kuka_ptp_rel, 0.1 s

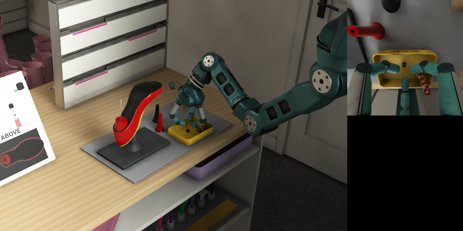R joints 29 37 80 38 -100 122, 553 -186 942, -1 0 -100, -74 -67 1, 26, tips 0 -21 136, 18 10 136, -18 11 136. Torso joints 702. Base. Camera -67 1321 1955, 35 -78 -52, -90 -44 5

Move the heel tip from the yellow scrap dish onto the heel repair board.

GRIP(25.2)
